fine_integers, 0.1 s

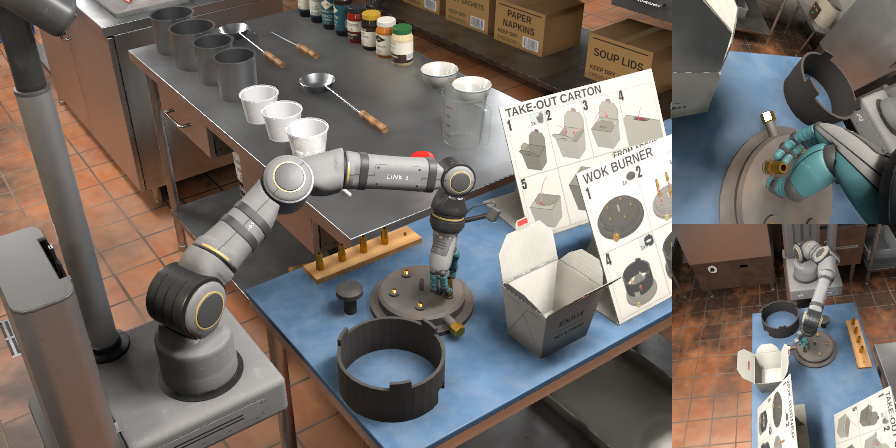R 557 -64 951, 31 13 -94, -86 -37 -34, 22, tips 11 23 104, 20 56 105, 6 59 105. Base. Camera -234 -1020 1906, 42 72 -55, 85 -53 -5
55743,-6386,95112,-23742,15583,-2785,2244,1082,2260,10411,2039,5606,10466,580,5922,10544,0,0,0

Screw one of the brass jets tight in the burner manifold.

55761,-6480,95087,-23871,15370,-2751,2686,1266,1982,10410,1955,5921,10485,577,5977,10518,-1,0,0
